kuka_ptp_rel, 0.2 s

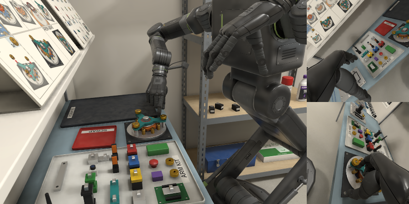R joints 56 68 -86 137 41 -42 25, 304 -142 797, 3 4 -100, 57 82 5, 45, tips 15 4 124, 14 84 126, 7 44 74, -10 40 66, -21 39 59. L joints 62 89 -27 144 96 -77 33, 302 262 1053, -1 0 -100, -91 41 1, 96, tips 15 12 123, 21 -106 124, 4 -106 125, -13 -107 122, -28 -104 102. Torso joints 261. Base. Camera 648 648 1185, -34 -86 -38, -92 38 -4

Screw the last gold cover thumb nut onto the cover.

R: PTP_REL {A1 -0.46, A2 0.86, A3 -0.06, A4 0.63, A5 -0.48, A6 0.34, A7 0.06}
R: GRIP(44.8)
R: SET_index({index_x 1.2, index_y 2.4, index_z 0.4})
